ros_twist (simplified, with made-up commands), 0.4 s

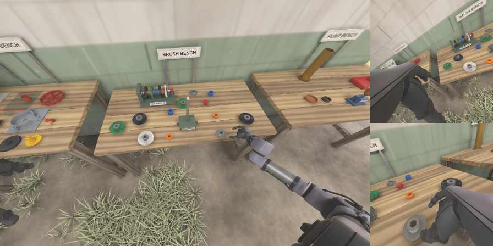R 447 -511 70, 59 39 -71, 48 -87 -8, 36, tips 15 11 125, 24 81 126, 5 44 74, -11 40 66, -27 38 60. L 432 291 462, 0 0 -100, -100 0 0, 96, tips 15 12 123, 26 -105 124, 5 -106 125, -16 -106 122, -40 -102 103. Base. Head -27 55. Camera 224 -33 782, 51 -26 -82, -46 -89 0

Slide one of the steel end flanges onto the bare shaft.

right_twist: {linear: {x: 0.060, y: 0.039, z: -0.051}, angular: {x: 0.00, y: 0.00, z: 0.00}}
right_gripper: {position: 0.031}
right_thumb: {thumb_x: 0.001, thumb_y: 0.012, thumb_z: -0.001}
right_index: {index_x: 0.000, index_y: -0.010, index_z: -0.001}
right_middle: {middle_x: 0.000, middle_y: 0.000, middle_z: 0.000}
right_ring: {ring_x: 0.000, ring_y: 0.000, ring_z: 0.000}
right_little: {little_x: 0.000, little_y: 0.000, little_z: 0.000}
left_twist: {linear: {x: 0.000, y: 0.000, z: 0.000}, angular: {x: 0.00, y: 0.00, z: 0.00}}
left_gripper: {position: 0.096}
left_thumb: {thumb_x: 0.000, thumb_y: 0.000, thumb_z: 0.000}
left_index: {index_x: 0.000, index_y: 0.000, index_z: 0.000}
left_middle: {middle_x: 0.000, middle_y: 0.000, middle_z: 0.000}
left_ring: {ring_x: 0.000, ring_y: 0.000, ring_z: 0.000}
left_little: {little_x: 0.000, little_y: 0.000, little_z: 0.000}
cmd_vel: {linear: {x: 0.000, y: 0.000}, angular: {z: 0.000}}
head: {pan: 0.00, tilt: 0.00}
